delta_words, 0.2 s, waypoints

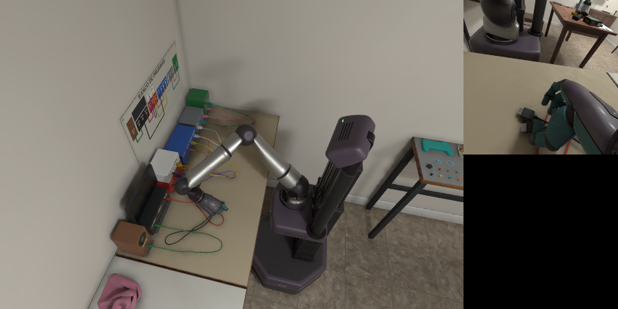R -64 1193 650, 21 93 31, 82 0 -57, 17, tips 17 24 106, 17 69 107, 6 44 74, -10 40 66, -21 39 60. Base. Camera 1220, 0 78 63, 100 0 0

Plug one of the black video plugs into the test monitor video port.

R right 7 down 8 away 10 open 1t500500500i500500500m500500499r500500499l500500499 B500500500
